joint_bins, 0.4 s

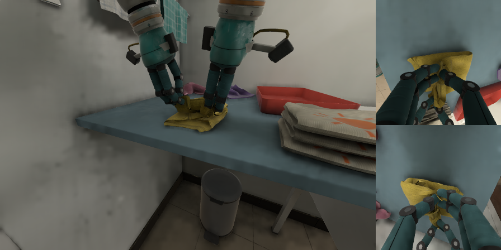R joints 111 39 -78 109 73 -78 -76, 476 49 59, 36 16 -92, -93 13 -34, 0, tips 0 -6 145, 12 6 147, -12 4 146. L joints 154 -23 145 121 -76 -72 108, 494 149 60, 32 -21 -92, 93 -9 35, 0, tips 0 10 146, 12 -5 146, -12 -4 147. Torso joints 432. Base. Head 17 23. Camera 191 27 123, 88 27 -39, 29 -96 0

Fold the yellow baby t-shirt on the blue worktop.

127 128 127 130 126 128 130 0 128 128 128 128 128 128 128 128 128 127 127 128 129 127 128 128 0 128 128 128 128 128 128 128 128 128 128 128 128 128 128 128
